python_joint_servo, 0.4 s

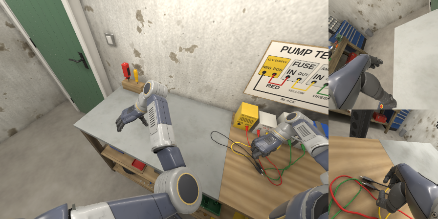R joints 68 69 -90 36 100 -102 -129, 366 -504 45, -13 -3 -99, -19 98 -1, 10, tips 17 29 106, 17 65 108, 6 44 74, -10 40 66, -22 39 60. L joints -62 68 68 76 81 97 -104, 499 113 196, 1 -1 -100, -3 -100 1, 96, tips 15 12 123, 21 -106 124, 4 -106 125, -13 -107 122, -28 -104 102. Torso joints 673. Base. Camera 114 -8 686, 70 -4 -72, -6 -100 0
right.servo_j([1.181, 1.202, -1.576, 0.622, 1.751, -1.785, -2.260])
right.gripper.move(0.010)
right.move_thumb(0.017, 0.029, 0.106)
right.move_index(0.017, 0.065, 0.108)
right.move_middle(0.006, 0.044, 0.074)
right.move_ring(-0.010, 0.040, 0.066)
right.move_little(-0.022, 0.039, 0.060)
left.servo_j([-1.090, 1.181, 1.187, 1.324, 1.420, 1.688, -1.813])
left.gripper.move(0.096)
left.move_thumb(0.015, 0.012, 0.123)
left.move_index(0.021, -0.106, 0.124)
left.move_middle(0.004, -0.106, 0.125)
left.move_ring(-0.013, -0.107, 0.122)
left.move_little(-0.028, -0.104, 0.102)
torso.move(0.673)
base.move(0.000, 0.000, 0.000)

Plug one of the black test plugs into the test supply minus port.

right.servo_j([1.169, 1.197, -1.575, 0.598, 1.750, -1.785, -2.273])
right.move_thumb(0.017, 0.030, 0.106)
right.move_index(0.017, 0.064, 0.108)
right.move_middle(0.006, 0.043, 0.074)
right.move_ring(-0.010, 0.041, 0.066)
right.move_little(-0.021, 0.040, 0.059)
